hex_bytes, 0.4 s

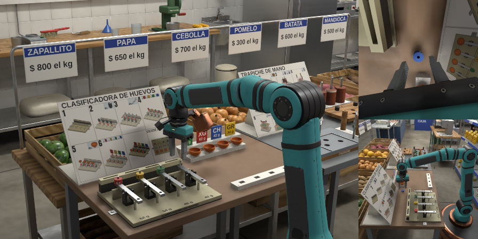R -4 720 1711, 0 100 0, -75 0 66, 46. Camera 767, 0 32 95, 100 0 0

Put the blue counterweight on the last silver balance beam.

7FB80080D800800800959
